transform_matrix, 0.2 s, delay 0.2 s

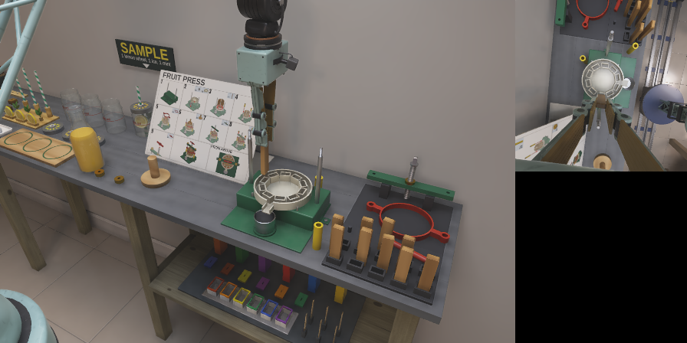R 770 -140 222, -1 -1 -100, -100 -1 1, 23. Camera -55 -586 737, 72 41 -56, 48 -88 -2
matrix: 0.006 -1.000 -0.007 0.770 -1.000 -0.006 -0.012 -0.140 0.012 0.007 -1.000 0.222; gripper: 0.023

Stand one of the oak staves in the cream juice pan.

matrix: 0.005 -1.000 -0.002 0.770 -1.000 -0.005 0.003 -0.140 -0.003 0.002 -1.000 0.210; gripper: 0.019
